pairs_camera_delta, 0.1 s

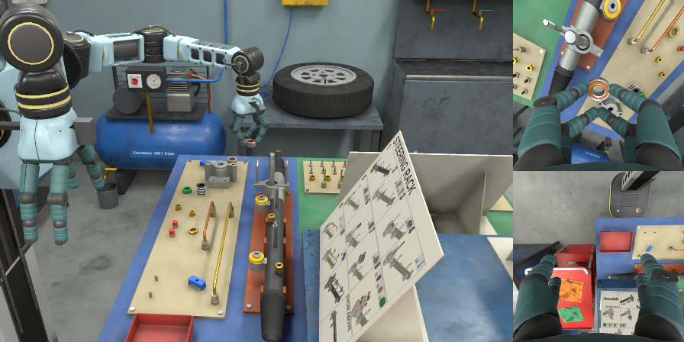R -252 45 648, 0 88 47, 6 -47 88, 112, tips 19 -66 131, 19 66 131, -19 66 131, -19 -66 131. L -25 -94 1379, -1 88 47, -90 20 -39, 25, tips 18 20 131, 19 -21 131, -19 -6 126, -19 5 127. Base. Camera 757, 0 -88 -47

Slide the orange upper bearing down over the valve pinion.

R: position x=+0 y=+0 z=+0 rotation rx=+0.1 ry=+0.0 rz=+0.0 | L: position x=+51 y=+12 z=-33 rotation rx=-0.1 ry=+0.7 rz=-0.3 grip=-14 thumb thumb_x=+0 thumb_y=-17 thumb_z=-6 index index_x=+0 index_y=+28 index_z=-12 middle middle_x=+0 middle_y=+11 middle_z=-5 ring ring_x=+0 ring_y=-11 ring_z=-6 | base forward=+0 left=+0 turn_left=+0.0
